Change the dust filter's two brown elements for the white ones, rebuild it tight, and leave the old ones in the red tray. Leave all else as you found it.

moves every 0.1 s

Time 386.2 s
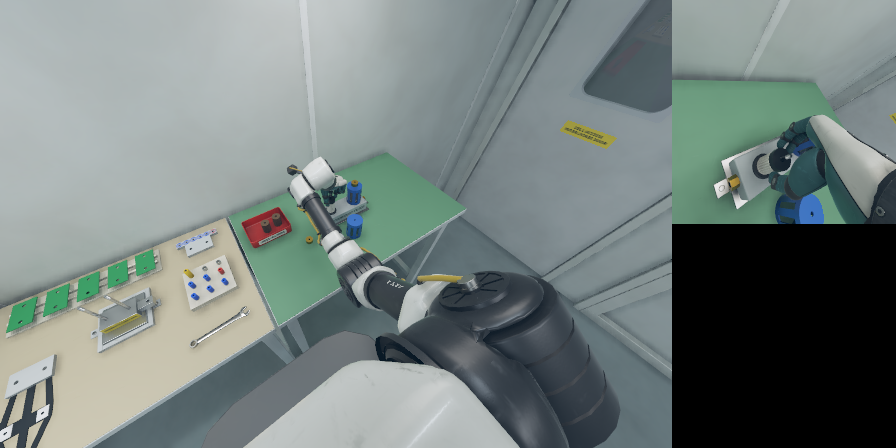C550 R496642402501600499525501597036t516522624i524572625m505572625r490542558l478541552e519613306 E466550

R499497499501442501500m501501500r500499504l500499502
R500497499500443501500i499501500r500500504l501498503
R500497498500444501500l501499503
R500497498500446501500r500500502l501499503
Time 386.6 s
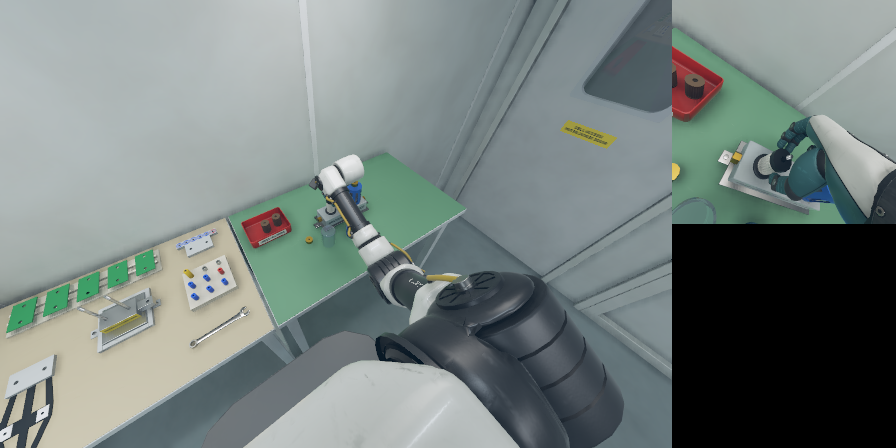C550 R496642401501600500447501585038t515521624i523573625m506573625r490542562l479539556e536613309 E466550

R499496499500447501500r500500502
R499497499499448501500t500504500i500497500m500496500r500498503l500500503
R500497500499452501500l500500502
R500497500500458501500t500504500i500497500
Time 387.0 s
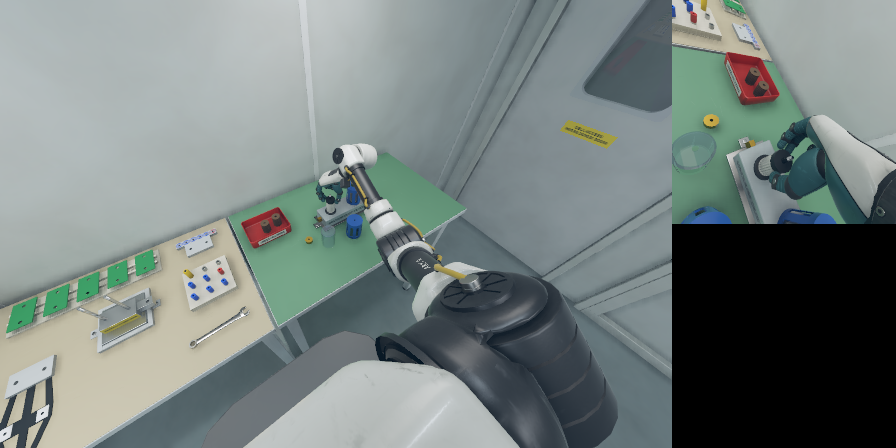C550 R496642401501600500404501527032t515523624i523571625m506571625r490540565l479539559e538602321 E466550

R500496499500463501500t500504500i500497500m500496500
R499496497500477501500t500499500i500497500
R499496497500493501500i500497500m500501500
R500498498500514500500t500509498m500498499
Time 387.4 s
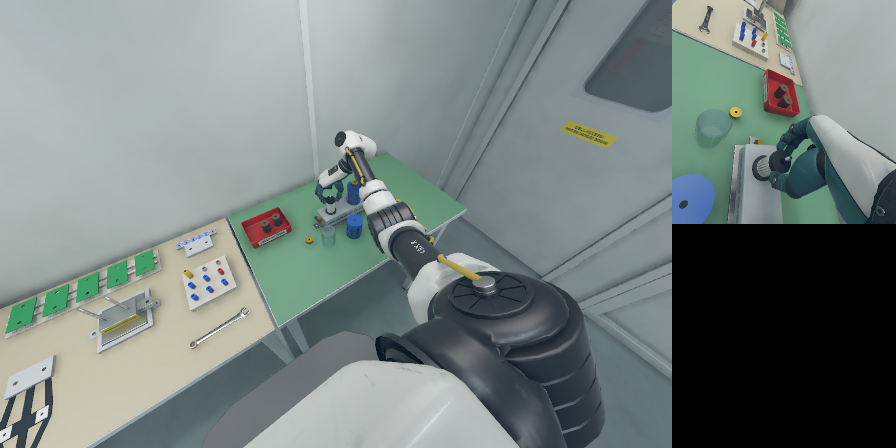C550 R496641401500600500400500493031t515522624i523568625m506568625r490540566l479539560e533593327 E466550

R501498498500530500500t503531490i499489497m500489496r500500498l500501498
R500498497500538500500t505544480i498481493m499480491r500500497l501500497
R499498497500544500500t507547474i497475490m499476488l501501497
R497498498500549500500t508542479i497477491m499477490r500500497l501501497
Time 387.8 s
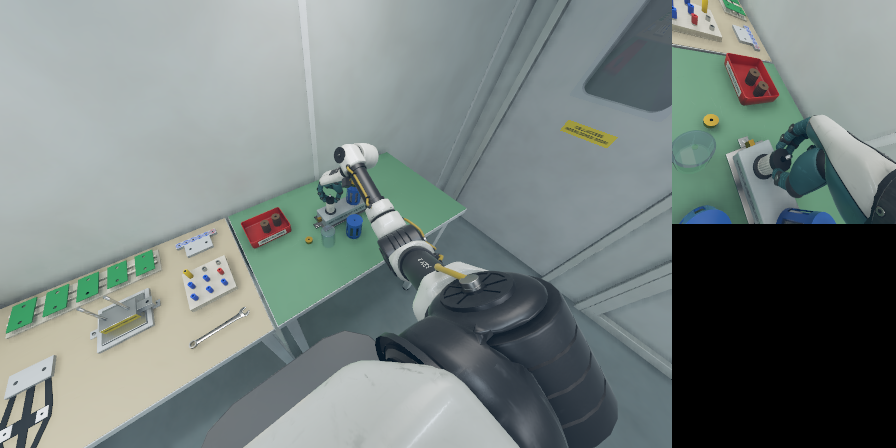C550 R496642401501600500409501542024t513528623i524568625m506568624r490540563l479539557e540605318 E466550

R497497498501553500500t508540481i497477492r500500497
R497498498501554500500t508535485i497482494m499482493l500500498
R498498498501555500500t507528490i497486496m500486495r500500497l500500498
R498498498500557500500t506521494i498490498m500490497l500500498
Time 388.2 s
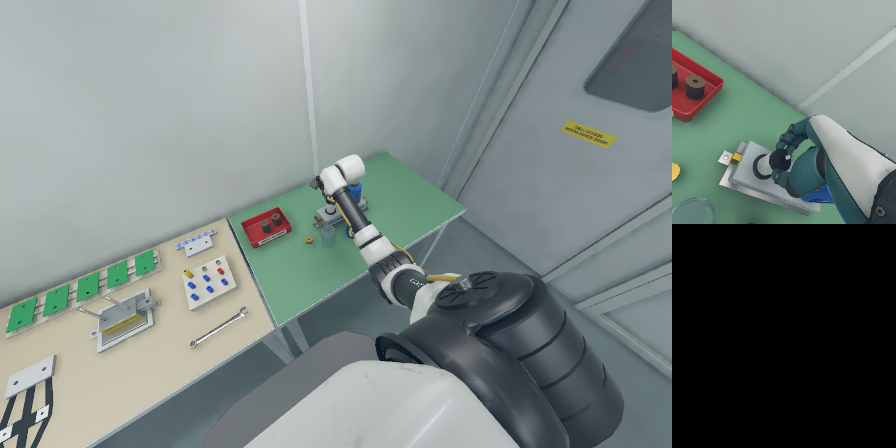C550 R496641401500600500464500593025t514528624i524568625m506567625r490540560l479540554e533614307 E466550

R498498499500557500500t505512497i499494499m500493498r500501497l500501498
R498498499500558499500t503508499i499495499m500495499l500501498
R498498499500557499500t502506499i499496499m500496499
R498498499500558499500t502508498i499494498m500495498r499501499l500501499
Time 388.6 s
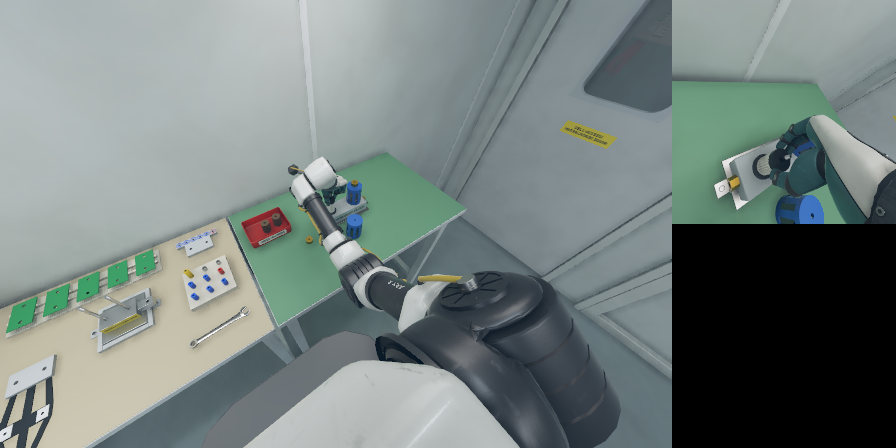C550 R496641402499600500543501590027t516526625i524569625m506568625r490541557l478541552e516612307 E466550

R498498499500553499500t502512497i499492498m500493498
R498498499500546499500t503517495i499490497m500492497r500502499
R498498499500540499500t503517495m500492497
R499498499500526499500t501507499i499497499m500497499r500500501
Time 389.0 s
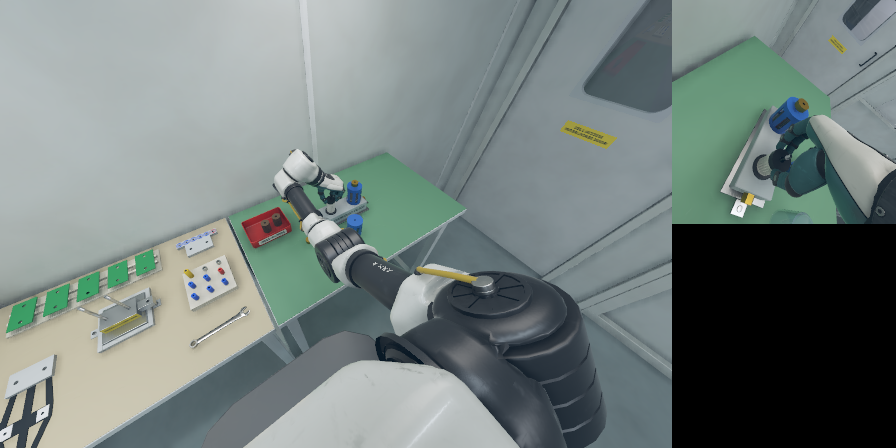C550 R496642402500600500590500543026t515526624i524568625m506567625r490543556l478542551e504598316 E466550

R499497499500508499500t500499500i500502500m500501500r500499500
R499497498500485500500t501497500i500504500m500503500r500499500
R499498498500467500500t501495500i500505500m500505500
R500498498500456500500
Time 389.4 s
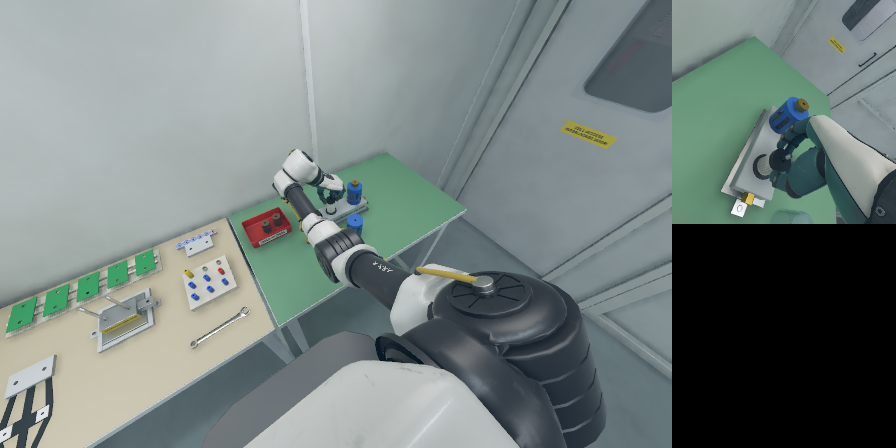C550 R496641402500600500584500555033t515523624i524572625m506571625r490542556l478542551e506602313 E466550

R500498498500449500500i500501500
R500498498500445500500t500498500r500499502l500499501
R500498498500444500500t500499500r500499506l501498505
R500498498500444500500l500499503
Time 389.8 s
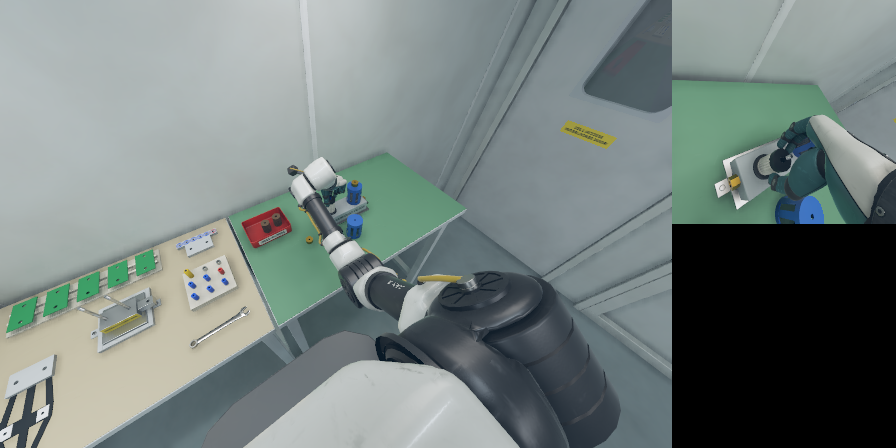C550 R496641402500600500522500597038t515520624i524573625m506573625r490541559l478541553e520614306 E466550

R500498499500443500500i500501500l501498503
R500498499500443500500m500501500r500500502l500499504
R500498499500444501500r500500502
R500498498499446501500r500500502
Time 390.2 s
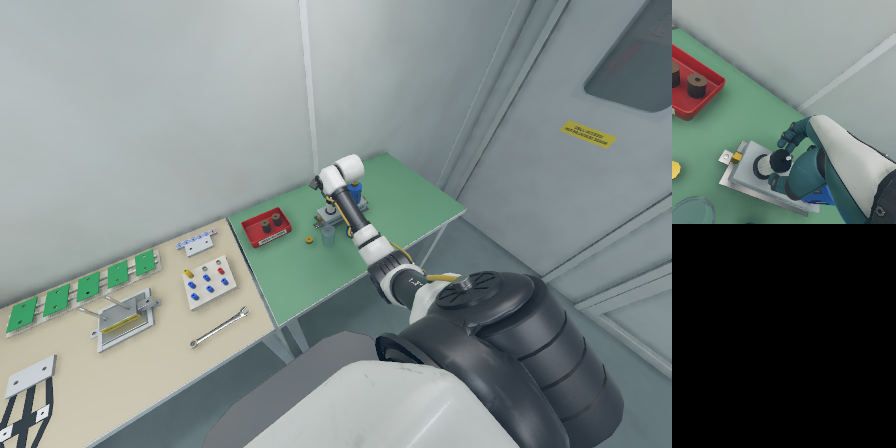C550 R496642401501600500445501583039t515520624i524574625m506574625r490541563l478539558e536613309 E466550

R500497499499447501500r500500502l501500502
R500498499499449501500t500505500i500496500m500496500r500500502
R500497499499454501500
R501497499499458501500t500505500i500496500m500496500
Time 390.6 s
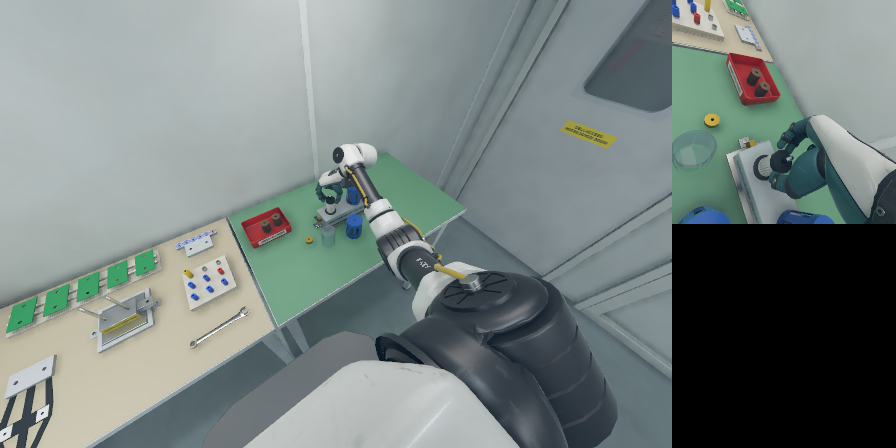C550 R496642401501600500403501525033t515523624i524571625m506571625r490541566l479539560e538602321 E466550

R500497499499464501500t500504500i500496500m500496500
R500497498500477501500t499499500i500496500m501496500
Rt501518495i499493498m500492497r500500499l500500499
Rt503538485i498485495m499485493r500500497l500500497
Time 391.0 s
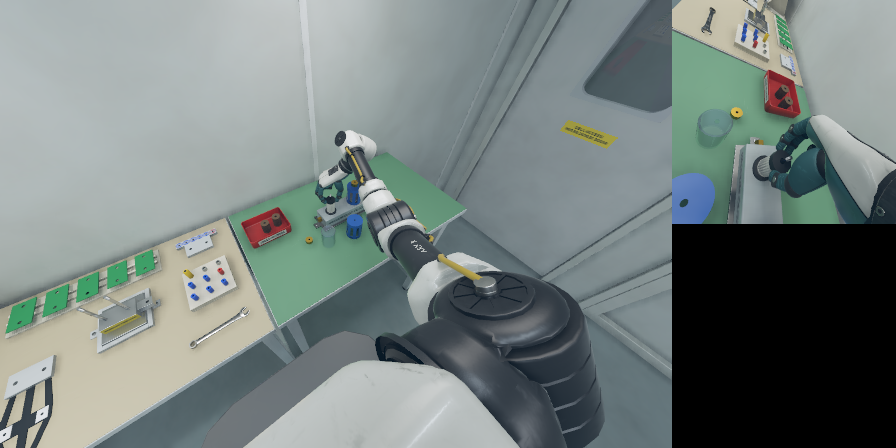C550 R496642401500600500400500491027t516525624i524567625m506567625r490541566l479539560e533592328 E466550

Rt505545477i497481492m499480490
R499497498500500500500t504540481i498482494m500481492r500500497l501500497
R499497499500508500500t503538483r500500497l501501497
R498497499500523500500t502534486i498484495m500483493
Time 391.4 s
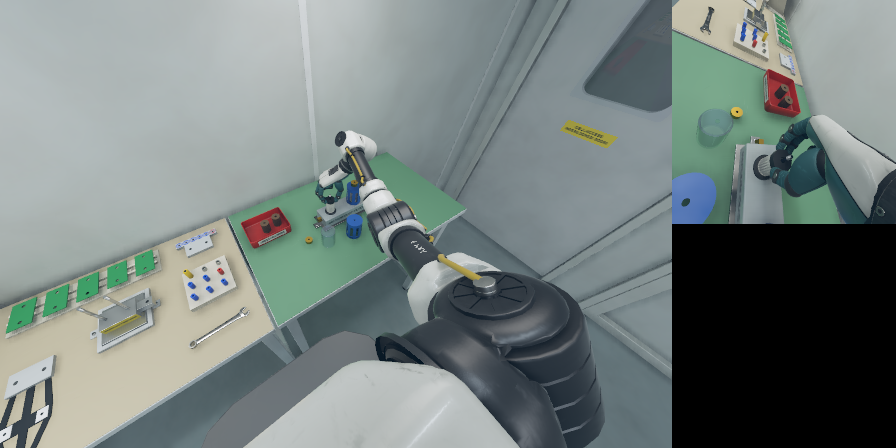C550 R496642401500600500400500495024t517528624i524566624m507567625r490541562l479539556e533594327 E466550

R499497498500534500500t501528490i498488497m499486495r500500497l500500498
R499497498501540500500t500520494i498492498m499490497l500500498
R498498498501546500500t500512497i499496499m499494498r499501497l500500498
R498498498500550500500t500508498i499498499m499496498l500501498
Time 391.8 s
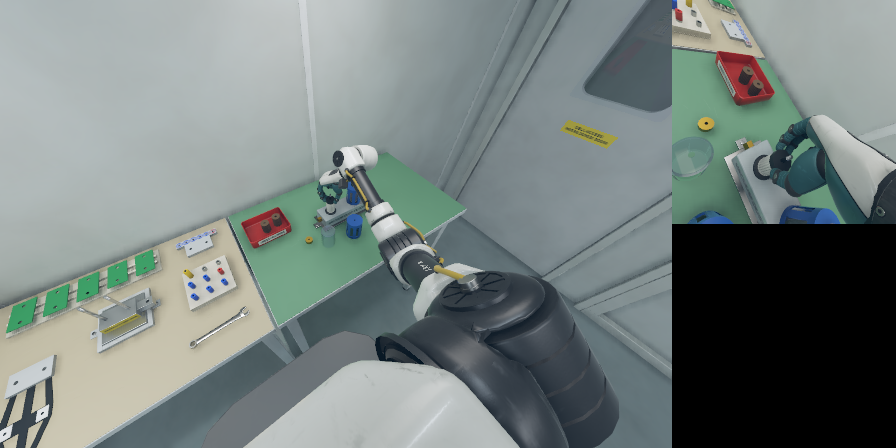C550 R496642401500600500413500549025t516527624i524566625m506568625r490541559l479540553e540607316 E466550

R499498498500552500500t500506499i499499500m500497499
R499498499500554500500t501508498i499497499m500494498r500501499l500501499
R499498499500556500500t501514496i499494498m500491497
R499498499500557499500t502522493i499489497m499487495
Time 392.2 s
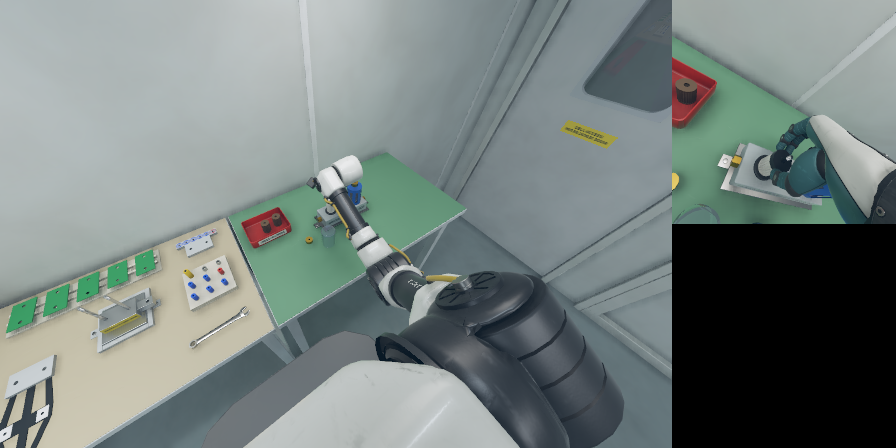C550 R496642401499600500472500596026t515527624i523567625m506568625r490542557l478541552e532615307 E466550

R499498499500557499500t503525492i499488497m499486495r500501499
R500498499500557499500t503528490i498487496m500485494
R500498498500557499500l500501499
R500498498500556498500t502526491i498489497m500486495
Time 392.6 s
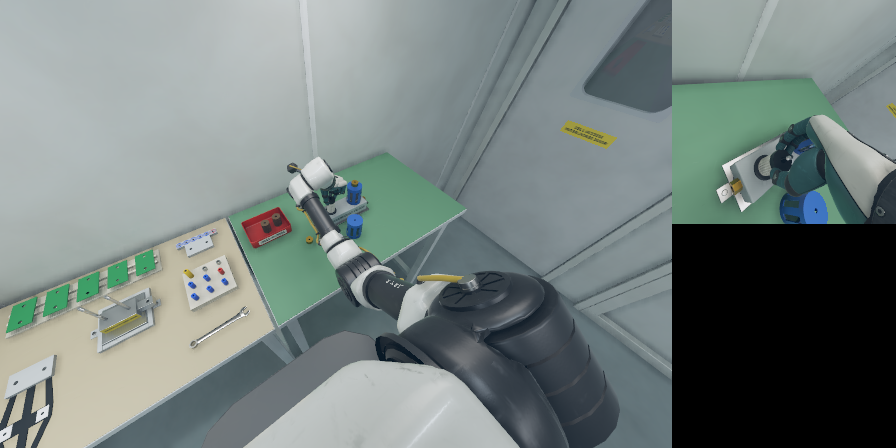C550 R496642402499600500550500586024t516528624i524566625m506568625r490543556l478541551e514611307 E466550

R500498498499551498500t502524492m499487495
R500498498499544499500t502522493i499491498m499488496
R500498497499535499500t501513497i499495499m500493498
Rt500502500i500499500m501499500
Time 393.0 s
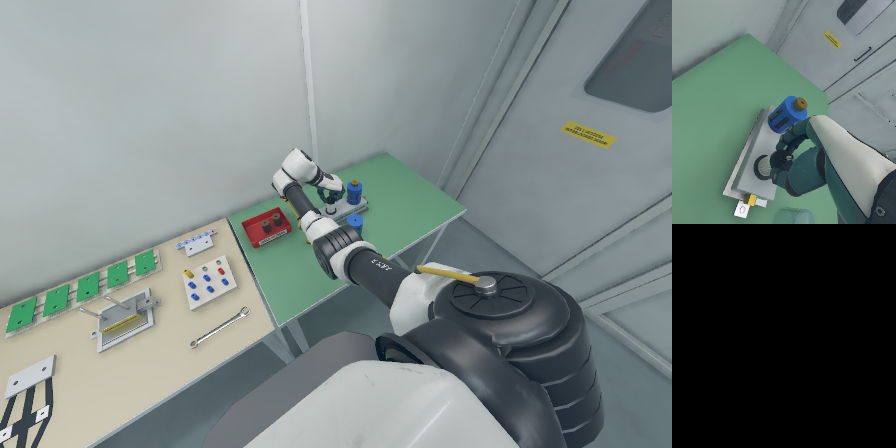C550 R496642402500600501592500539025t516527624i524567625m506568625r490543556l478542551e503596316 E466550

R500498497500498500500t500498500i500501500m501501500
R500498497500477500500t500496500i500503500m500503500
R500498497500463500500t499493500i500506500m500505500r500499502l500499501
R500498498500453500500t498493500i499506500m500506500r500497503
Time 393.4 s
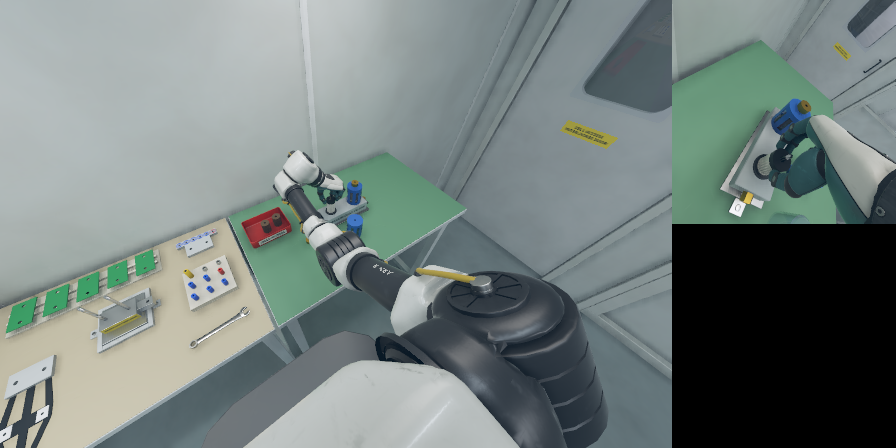C550 R496642402500600500580500560033t516523625i524571625m506572626r490542556l478542551e507603312 E466550

R500498498500447500500t499496500m500502500r500498506l501498505
R500499499500444500500t499500500i500501500r500499504l501499503
R500498499500443500500i500499500r500500503l501499506
R501498499500443500500r500500502
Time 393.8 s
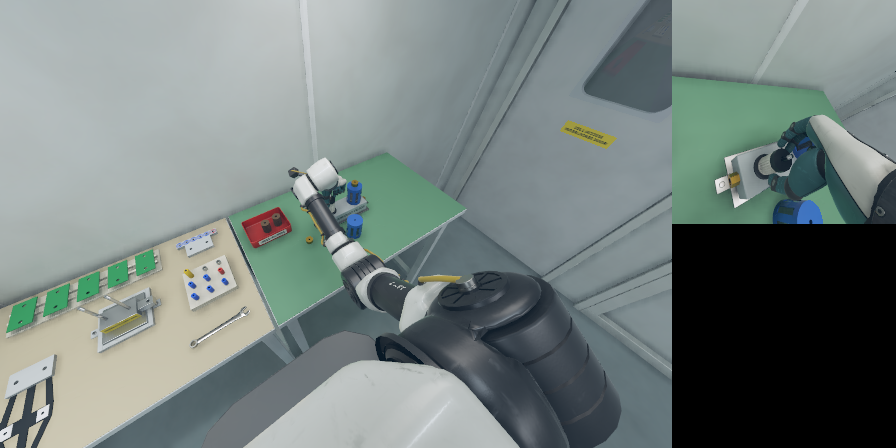C550 R496642402501600500514500599039t515520625i524574625m506574625r490540562l479540556e521614305 E466550

R500498498500443500500r500500502l500499504
R500498499500443501500r500500502
R500497499500445501500r500500502
R500497499500446501500r500500502
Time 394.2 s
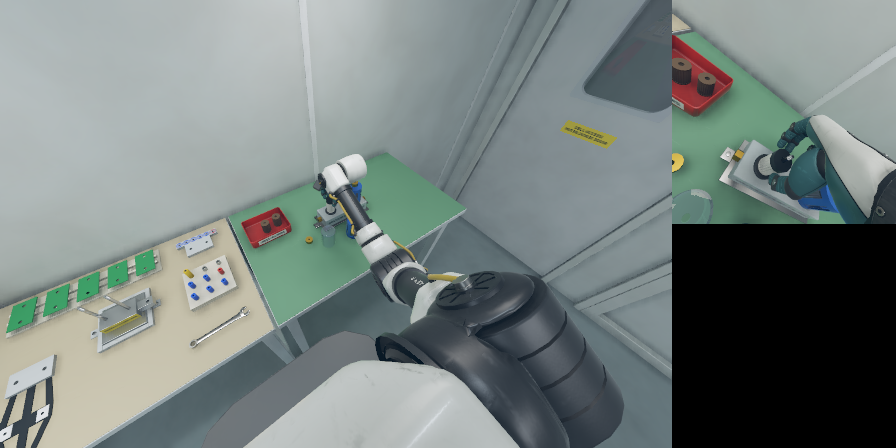C550 R496642401501600500438501579038t515520625i523573625m506574625r490540564l478539559e537612311 E466550

R500498499499448501500
R500497499499451501500t500506500i500495500m500495500
R500497499499456501500
R501497499499461501500t500505500i500495500m500494500
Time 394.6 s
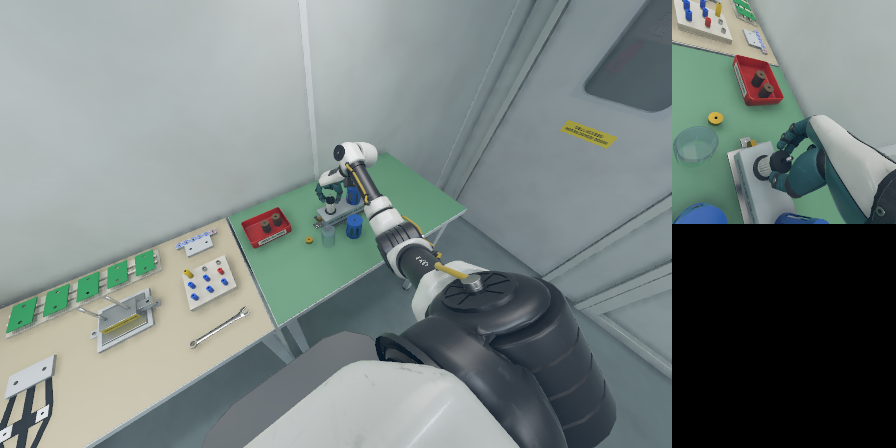C550 R496642401501600501402501520031t516523625i523570625m506570626r490540566l478539560e538601322 E466550

R500497499499469501500t500504499i500499500m500498499
Rt501522493i499491497m500491496r500500498l501501498
R500497498500504500500t503536486i498483495m499484493r500500497
R500497497501523500500t504541481i498481493m499482492l501500497
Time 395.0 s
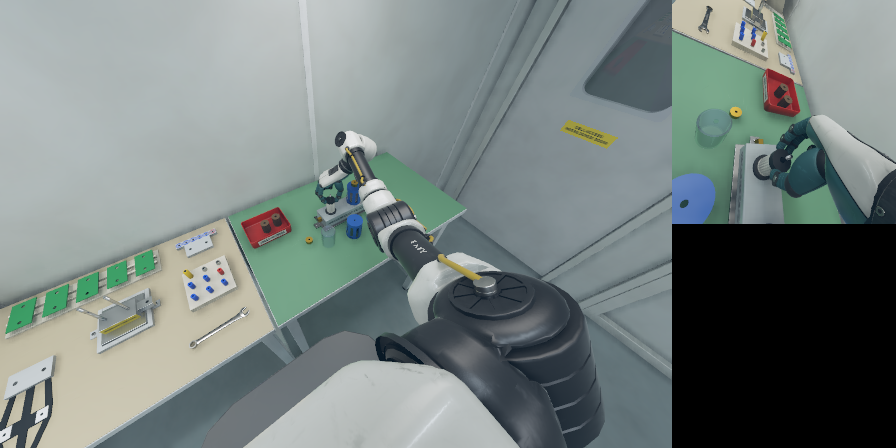C550 R497642401500600500400500496026t515526624i523567625m506567624r490540564l479540558e534594327 E466550

R499496497501534500500t505541481i498481493m499482492r500500497l500500498
R499497497500541500500t505538483m500483493r500500497l500500498
R498497498500547500500t505534486i498483495m500485494r500500497l500500498
R498497498500551500500t505527490i498488497m500488496r500500497l501501498
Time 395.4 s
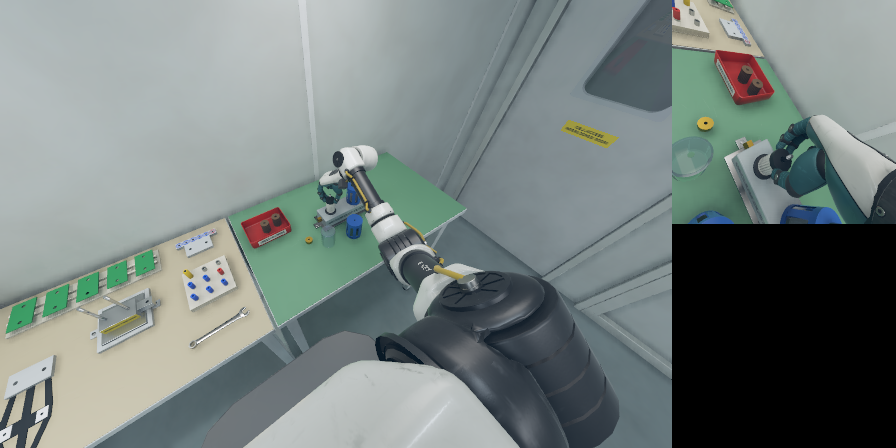C550 R496642401501600500413501550025t514527624i524567625m506567624r490540561l479540555e540607316 E466550

R498497498501554500500t504521493i498491498m500492497l500501498
R498497498501555500500t504514496i498494498m500494498r500501497l500501498
R498497498501556500500t503511497i499495498m500496498l500500498
R498497499500556500500t503509498l500501498
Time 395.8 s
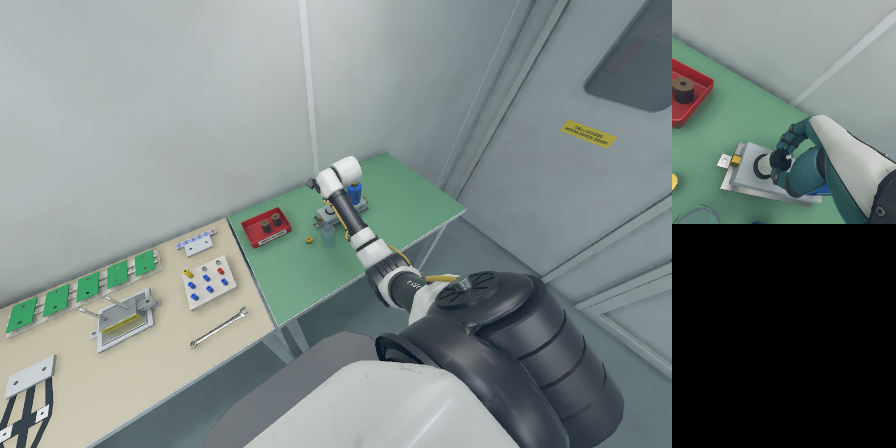C550 R496642401500600500474500596027t515527624i523569625m506569625r491541557l479541553e531615306 E466550

R498497499500557499500t502513496i499492498m500493497r499501499
R498497499500558499500t503523492i498487497m500488496r499502500
R498497499501559499500t505536484i498480494m500482493
R499497499501556499500t506542479i497477492m500479491r500501500
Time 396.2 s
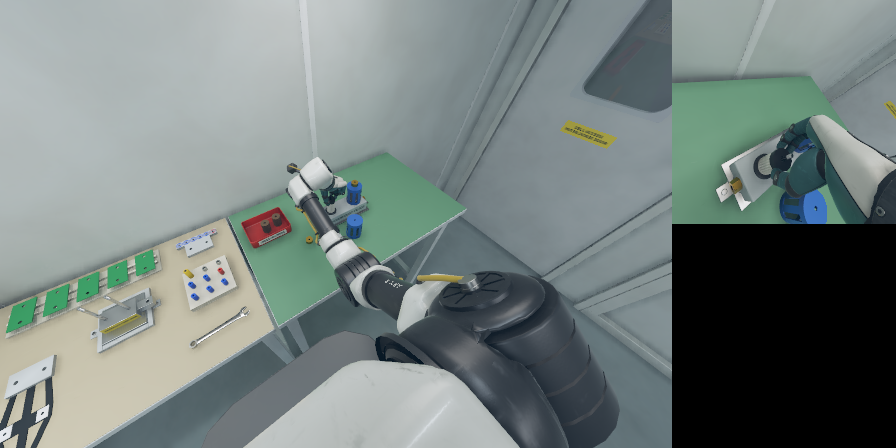C550 R496642402499600500552501585025t515528624i523568625m506568624r490542557l478542551e514611307 E466550

R499496499500550499500t506541480r500501499
R499496500500544499500t506540481
R499496499500534499500t503523492i499487496m499489496
Rt500502500i501499500m500499500r500500501
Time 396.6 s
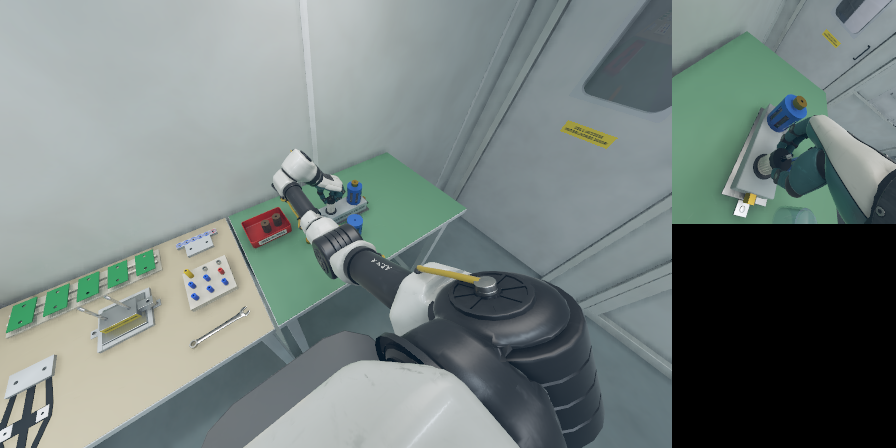C550 R496642402500600500592500539025t515528624i523568625m506568624r490543556l478542551e503596316 E466550

R500496499500496500500t500498500i501502500m500502500
R500497498500476500500t500496500i500504500m500504500
R500497498500462500500i500504500m500504500
R500498498500452500500t500498500m500502500
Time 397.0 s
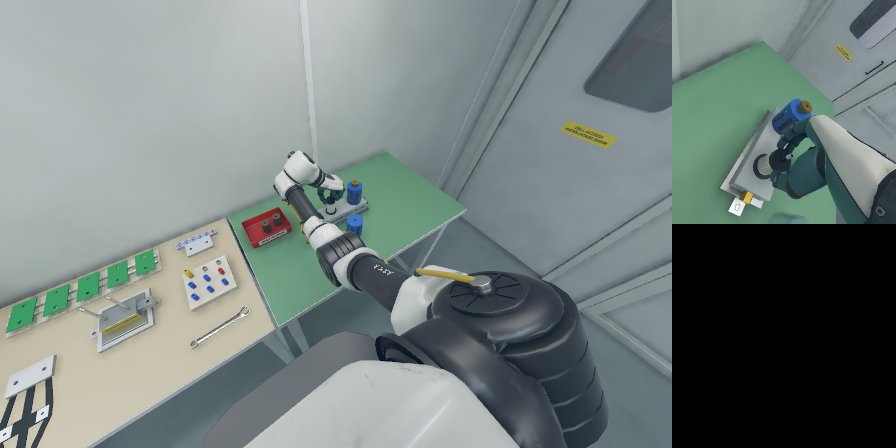C550 R496642402500600500579500561033t514524624i524572625m506572625r490543557l478542551e507604312 E466550

R500499498500447500500t500497500i500501500r500499501l500500501
R500499498500445500500t501497500i500499500r500498503l500499504
R500498498500443500500i500499500r500499503l500499503
R501498499501442500500i500500501r500497504l501497504
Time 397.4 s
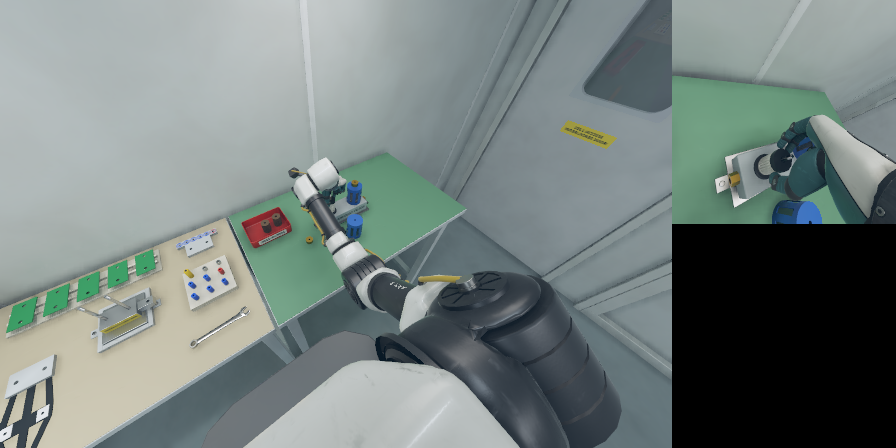C550 R496642402501600499512501599036t515521624i524573625m506573625r490541560l478541554e522614305 E466550

R500498499500443500500t500499500i500501500m500501500r500498504l501499503
R500498498500444501500l501499504
R500498498499445501500r500500502
R501498499499446501500r500500502
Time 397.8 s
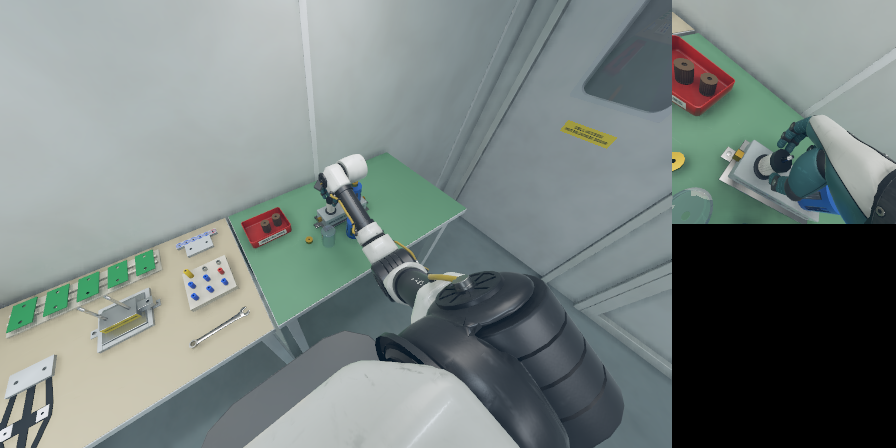C550 R496642401501600500437501578038t515520624i524573625m506574625r490539564l479539558e538612311 E466550

R500498500499447501500l500500501
R500498499500451501500t500504500i500496500m500496500r500501502
R500497499499457501500r500501501
R501497499499460500500i500496500m500496500
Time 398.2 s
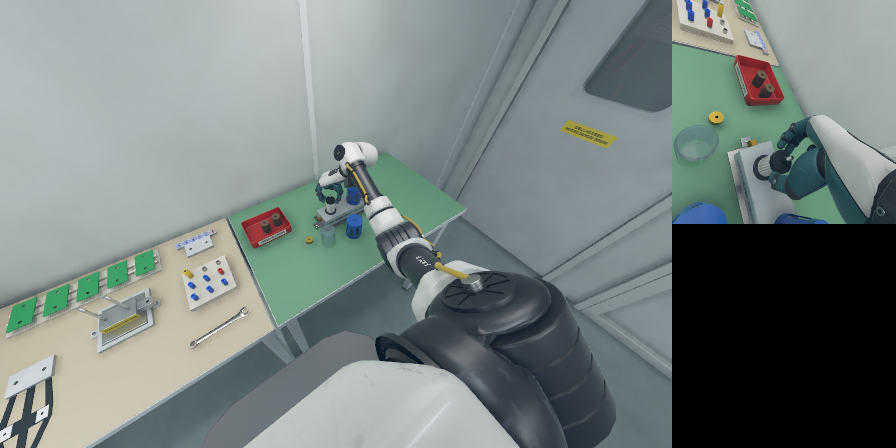C550 R496642401501600501402501519032t515523624i524571625m506571625r490540566l479539559e537600322 E466550

R500497498499470501500t500503500i500496500m500496500
R499497497500485501500i500496500m500496500
R500497498500496500500t500508498i499497499m500497499
Rt501526492i498490497m500490496r500500497l500501498
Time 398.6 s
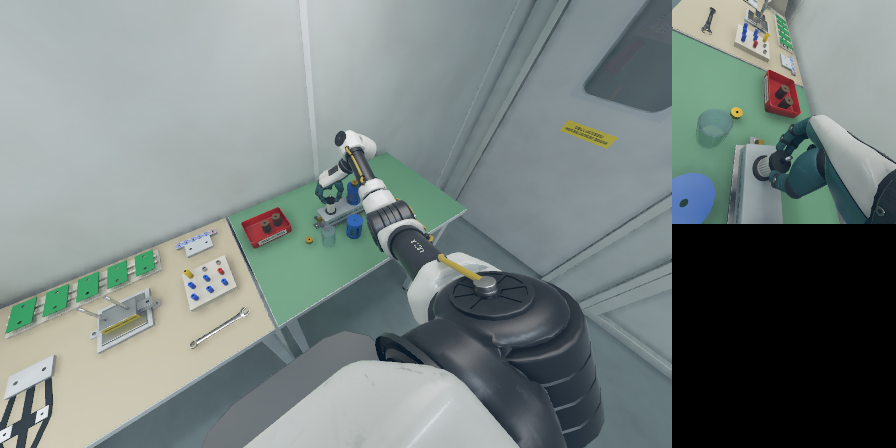C550 R496642401500600500400500491028t516524624i524567625m506568625r490540566l479539559e532592328 E466550

R500498498t504540483i498482494m499483492l501500497
Rt504542480i498480493m499480491r500500497l501500497
Rt505544478i497477492m499477490r500500497l501500498
R499498499501508500500t504541480i497479492m500478490r500500497l500500498
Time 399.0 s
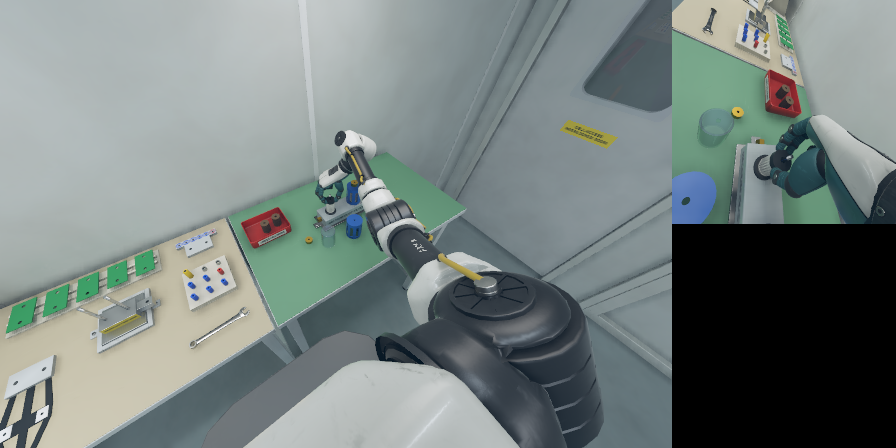C550 R496642401500600500400500491024t516528624i524566625m505567624r490540562l479539556e532592328 E466550

R499498499501522500500t503537484i498482494m500482493r500500497l500500498
R499498498500533500500t501531488i498486495m500486494r500500497l500500498
R499498498500540500500t500523492i498490497m499489496l500501498
R499498498500545500500t500515496i498495499m500493498r500501497l500501498
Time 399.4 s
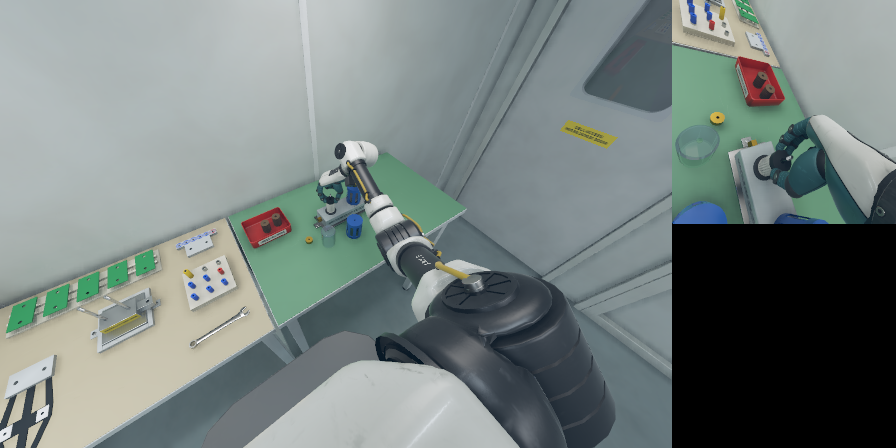C550 R496642401501600500405501532024t516527624i524565625m506567625r490540559l479540553e539603320 E466550

R499498498501550500500t500509498i499497500m500495499l500501498
R499498498501552500500t500506499i499498500m500496499
R499499499500553500500t500504499i500498499m500497499r499502500l500501499
R499499499500555500500t500507499i500497499m500495498l500501500
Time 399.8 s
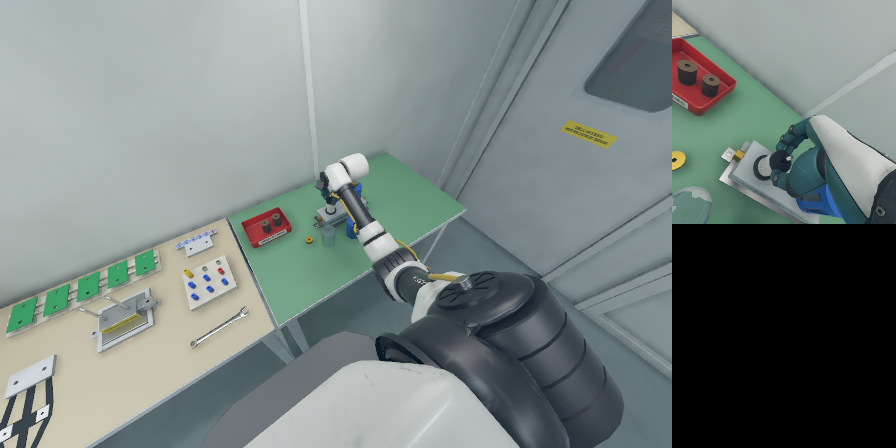C550 R496642402500600500451500587027t515526624i524567625m506568626r490541557l478541552e536613309 E466550

R500499498500557500500t501512497i499495498m500493497
R500499498500557499500t502520495i499491498m499489496
R500499499500557499500t503525492i498488497m499486495
R500499499500557499500t503526491i498487496m499485494r500501499
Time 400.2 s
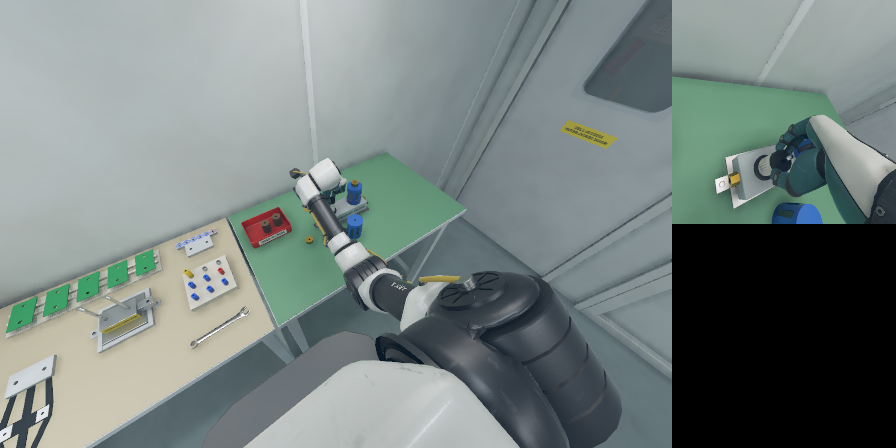C550 R496642402499600500530500595025t515527624i524566625m506568625r490542557l478542552e519613305 E466550

R500498498499556499500t502525491l500500499
R500498498499550499500t502522493i498489497m500487495
R500498498499544499500t501521493i498490497m500488495r500500499
R500498497500536499500t501513496i499493498m500492497
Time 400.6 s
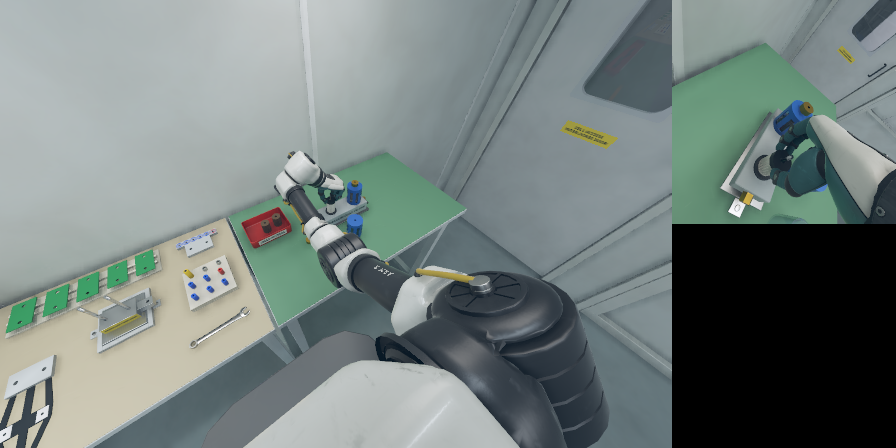C550 R496642402500600500586500551025t516527624i524566625m506568625r490543556l478542551e505600314 E466550

R500498497500520500500t500503499i500498499m500498499
R500498497500501500500t500499500i500502500m500502500r500500501
R500498497499480500500t500497500i500503500m500503500
R499498497500465500500t500495500i500505500m500505500l500500501
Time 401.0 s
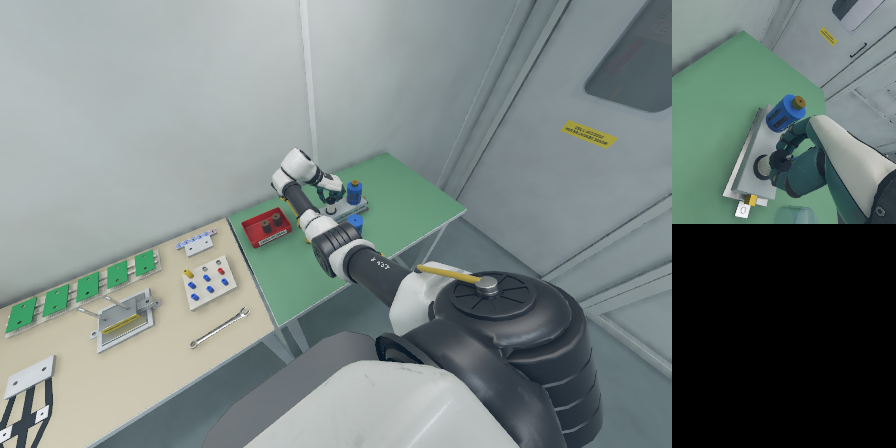C550 R496642402500600500589500546030t516525624i524569625m506570625r490543557l478542551e504599315 E466550

R500498498500455500500t499494500i500505500m500505500r500499502l501499503
R500499498500448500500t499496500m500502500r500497504l500499503
R500499499500445500500r500499503l501498505
R500498499500444500500t499500500r500498504l500499504
